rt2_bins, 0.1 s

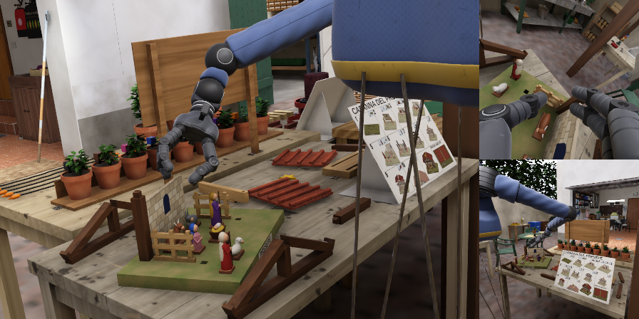R 629 134 210, -41 72 -55, 61 67 43, 37, tips 0 -31 176, 15 29 178, -15 29 178. Base. Camera -355 817 554, 73 -64 -26, -67 -73 -9

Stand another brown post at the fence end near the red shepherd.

0 123 115 125 125 109 140 192 128 128 128 128 128 128 128 128 128 128 128 128
